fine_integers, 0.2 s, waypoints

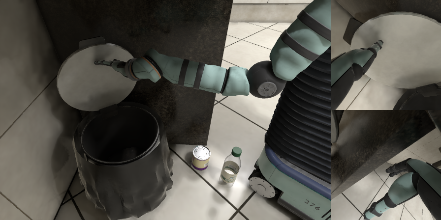R 497 57 749, 0 0 -100, 100 0 0, 81, tips 13 -10 103, 18 89 104, 3 90 105. L 687 457 499, 45 9 -89, -87 -18 -46, 24, tips 47 -87 63, 22 -118 85, 4 -129 85. Camera 156 772 884, 52 -54 -66, -73 -68 -2
49749,5718,74874,22220,22204,-41,8060,1259,-1032,10331,1784,8896,10429,337,8961,10529,68682,45689,49917,-21278,17349,-4285,2380,4666,-8718,6269,2229,-11798,8467,375,-12917,8495

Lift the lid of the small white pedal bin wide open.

49728,5729,74890,22221,22206,-19,8060,1258,-1031,10331,1785,8896,10429,337,8960,10529,70052,45234,49813,-21215,17238,-4272,2416,4673,-8720,6260,2263,-11997,8179,418,-12938,8471
